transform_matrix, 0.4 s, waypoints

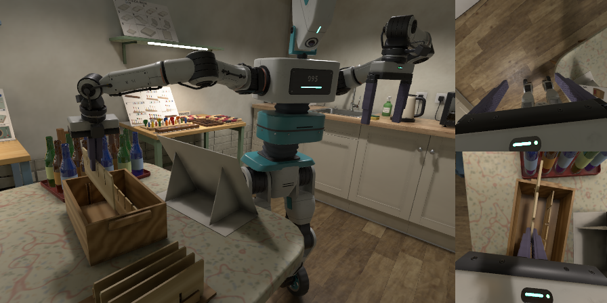R 97 -780 950, -25 -7 -97, -26 96 0, 4. L 439 37 1129, 0 0 -100, 0 -100 0, 128. Base. Camera 994 -726 1250, -87 39 -28, 40 92 4
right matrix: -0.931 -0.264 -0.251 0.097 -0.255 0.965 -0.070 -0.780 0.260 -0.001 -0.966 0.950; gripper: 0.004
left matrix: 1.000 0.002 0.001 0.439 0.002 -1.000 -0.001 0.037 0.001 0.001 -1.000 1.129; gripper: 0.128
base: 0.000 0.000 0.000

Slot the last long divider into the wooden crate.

right matrix: -0.931 -0.265 -0.250 0.097 -0.255 0.964 -0.071 -0.781 0.260 -0.002 -0.966 0.877; gripper: 0.000
